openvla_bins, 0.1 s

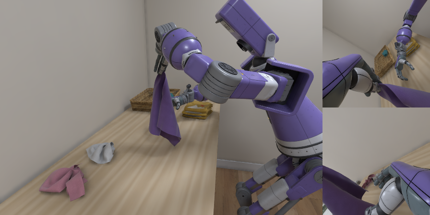R 53 3 1192, -9 46 -88, -99 0 10, 56, tips 15 11 125, 21 82 126, 4 82 126, -12 82 122. L 0 -159 956, -27 78 56, -20 53 -83, 0, tips 14 -46 125, 22 -54 126, 3 -49 125, -13 -47 122. Base. Camera 1333, -3 -95 -30

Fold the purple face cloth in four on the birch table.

128 128 128 128 128 128 146 128 128 128 128 128 128 128 128 128 128 128 128 129 128 127 129 139 132 0 128 128 128 128 128 128 128 128 128 128 128 128 128 128 128
